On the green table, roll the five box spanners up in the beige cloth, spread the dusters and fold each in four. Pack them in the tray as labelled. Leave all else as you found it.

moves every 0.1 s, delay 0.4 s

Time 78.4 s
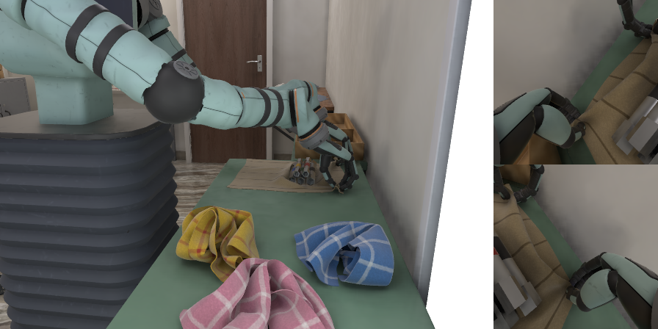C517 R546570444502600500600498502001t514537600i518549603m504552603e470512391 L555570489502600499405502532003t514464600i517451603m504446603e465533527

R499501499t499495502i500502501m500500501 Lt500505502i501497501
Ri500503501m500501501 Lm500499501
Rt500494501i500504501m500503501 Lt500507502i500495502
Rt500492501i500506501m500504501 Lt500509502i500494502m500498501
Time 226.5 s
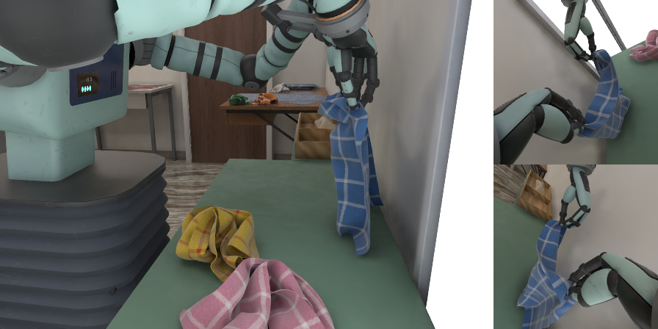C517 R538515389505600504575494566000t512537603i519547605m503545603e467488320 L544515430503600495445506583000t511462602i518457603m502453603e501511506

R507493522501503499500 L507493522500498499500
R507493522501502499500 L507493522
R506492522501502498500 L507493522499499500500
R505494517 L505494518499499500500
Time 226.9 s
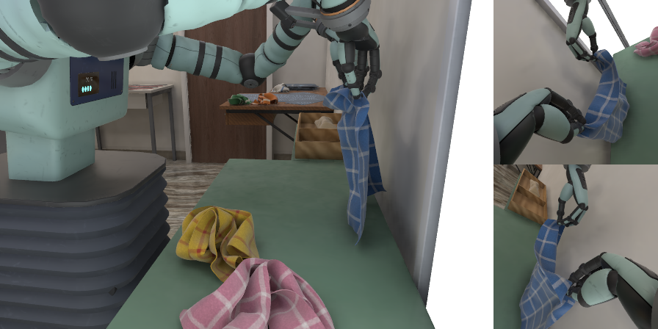C517 R541513398505600505577493564000t512537603i519547605m503545603e473487327 L547513439504600494443507582000t511462602i518457603m502453603e499511512

R501496509 L502496509500499499500
hold
hold
hold
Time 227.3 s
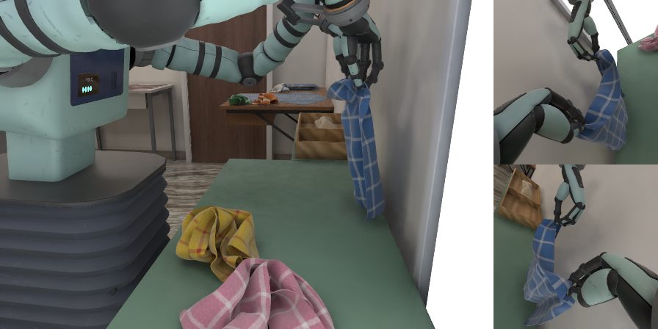C517 R544511407507600505579491561000t512537603i519547605m503545603e477485334 L551511448504600493442508581000t511462602i518457603m502454603e498510517

hold
hold
R499499499
hold
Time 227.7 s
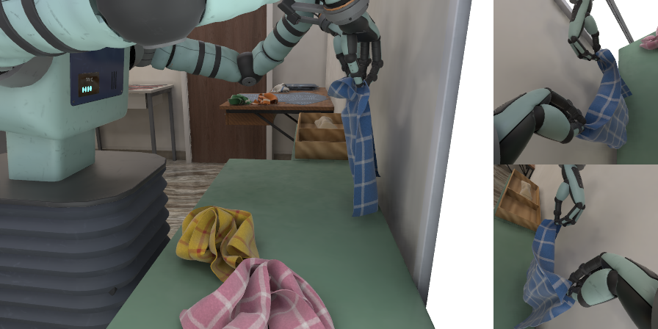C517 R544511407507600506579491561000t512537603i519547605m503545603e478485334 L551511449505600493442509581000t511462602i518457603m502454603e497510518

hold
hold
hold
hold
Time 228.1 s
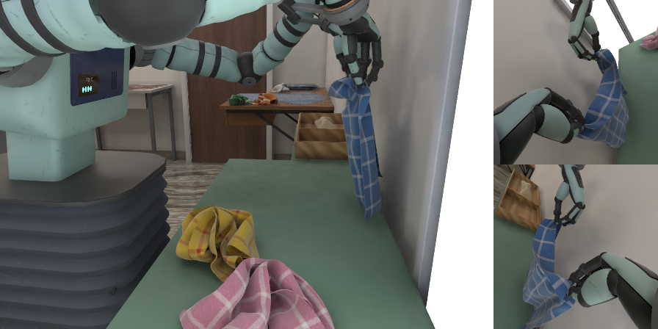C517 R545511407507600506578491561000t512537603i519547605m503545603e478485334 L551511449505600493442509581000t511462602i518457603m502453603e497510518

hold
hold
hold
hold
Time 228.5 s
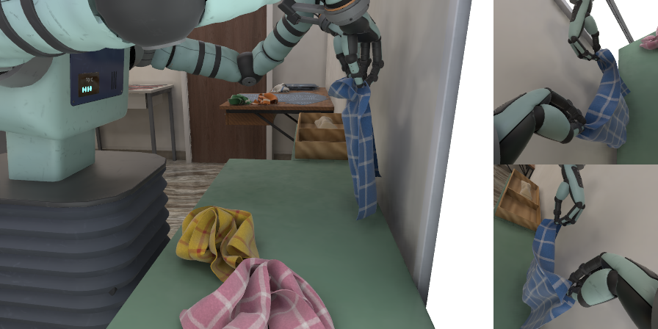C517 R545511407507600506579491561000t512537603i519547605m503545603e477485334 L551511449505600493442509581000t511462602i518457603m502454603e497510518

hold
hold
hold
hold
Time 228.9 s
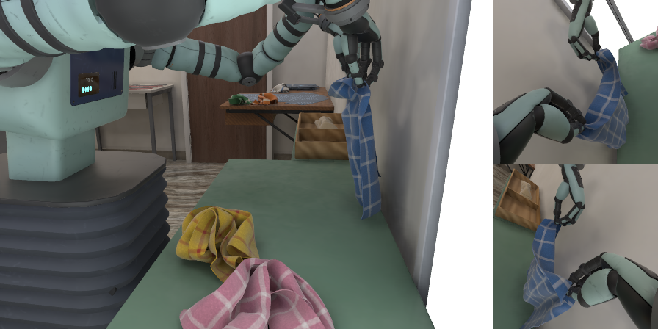C517 R545511407507600506579491561000t512537603i519547605m503545603e477485334 L551511449505600493442509581000t511462602i518457603m502454603e497510518

hold
hold
hold
hold
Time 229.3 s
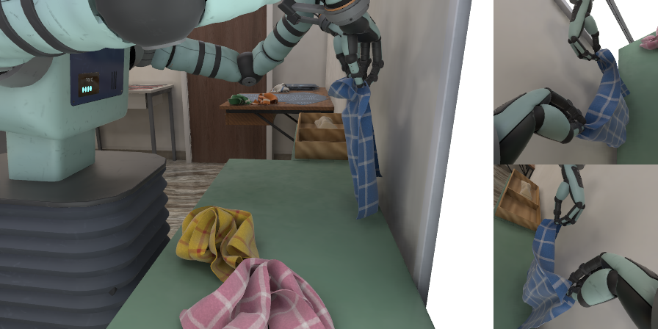C517 R545511407507600506579491561000t512537603i519547605m503545603e477485334 L551511449505600493442509581000t511462602i518457603m502454603e497510518

R498499499499502501500 L498499501500493501500
R497500498499504501500 L498500502501487501500
R497500497499504501500 L498500503501485501500
R497499497499504501500 L498500503501485501500
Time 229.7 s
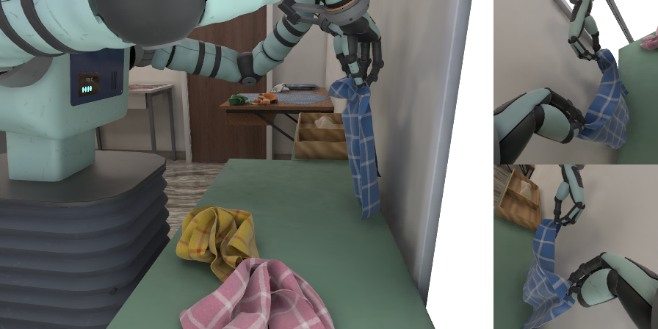C517 R545511407507600506579491561000t512537603i519547605m503545603e477485334 L551511449505600493442509581000t511462602i518457603m502454603e497510518

R497500498499504501500 L498500502501485501500
R496502498499503502500 L498501503501486501500
R490506500499502502500 L492506503501492501500e498503501
R485511502499501502500 L484511502502497502500e496508504
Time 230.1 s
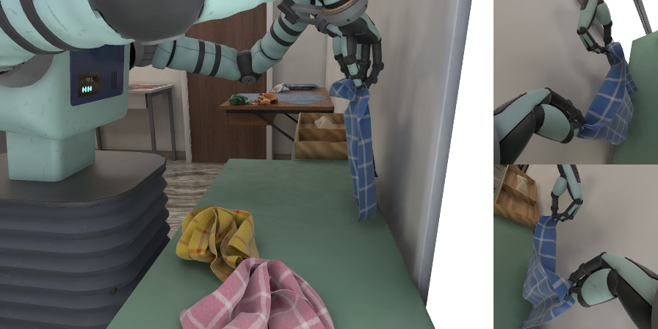C517 R544511406506600504582493557000t512538603i519547605m503545603e477484334 L551511450504600495426506566000t511461602i518457603m502453603e497508520

R482513502499500502500 L481514502502500502500
R482514502498500502500 L482514502502500502500
R482514503498500502500 L483514502501500503500
R482514503499500503500 L482514502501500503500
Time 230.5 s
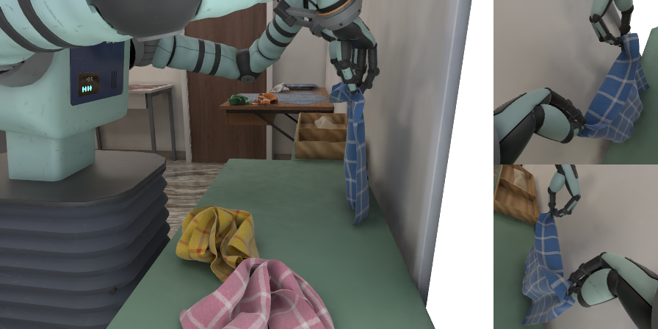C517 R539516406502600502584497554000t512538603i519547605m503545603e477484333 L546516451503600498417503556000t511461602i518457604m502453603e496508522

R482514503499500503500 L482514503502500503500
R482514503499500502500 L482514503
R482514503499500502500 L482514502501500502500
R482514503498500503500 L483513502502500503500
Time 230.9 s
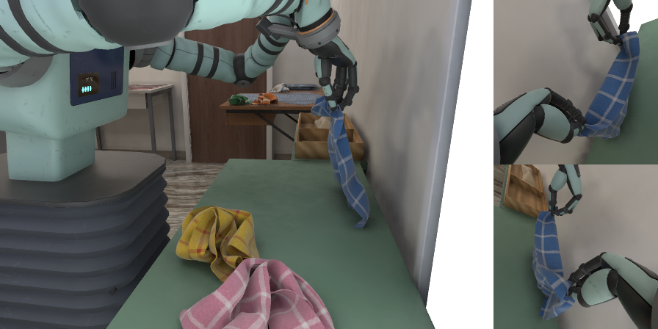C517 R532523407499600499584501554000t512538603i519547605m503545603e475486331 L539523453499600500417499556000t511461602i518457604m502453603e493511526

R483514503 L483514502502500503500
R483514503499500502500 L482514502501500502500e493510504
R482514503499500503500 L482514502501500502500e493510504
R482514503498499503500 L482514502502500503500e494508504
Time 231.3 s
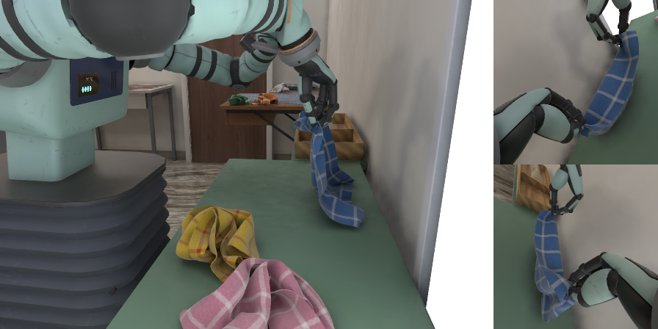C517 R525529408496600497584505553000t512538603i519547605m503545603e475488330 L532529454496600502417496556000t511461602i518457604m502453604e490514529

R482515503498499502500 L482515502502502503500
R482515502499499502500 L482515502502503502500
R482515502499499503500 L482515502502503502500
R482515503498499503500 L482515502502503503500
